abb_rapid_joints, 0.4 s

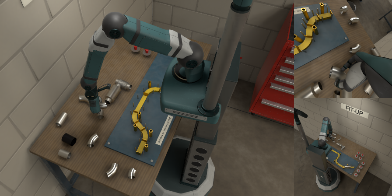R joints -18 56 105 20 -81, 486 103 969, 9 -59 -80, -11 79 -60, 18, tips 15 23 124, 15 68 125, 7 45 63. Torso joints 880. Base. Camera 14 849 2162, 16 -58 -80, -96 -27 0
MoveAbsJ [-17.6,55.5,104.6,19.5,-80.7], vmax, fine, tool0;
g_MoveTo 18.1;
Set_thumb [14.5,23.2,123.8];
Set_index [14.9,67.8,124.9];
Set_middle [6.6,44.8,63.0];
Set_torso [880.3];
Set_base [0.0,0.0,0.0];

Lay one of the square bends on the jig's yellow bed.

MoveAbsJ [-6.4,51.4,118.1,10.2,-53.6], vmax, fine, tool0;
g_MoveTo 2.8;
Set_thumb [17.0,48.0,116.5];
Set_index [18.3,45.1,117.4];
Set_middle [6.6,44.8,62.9];
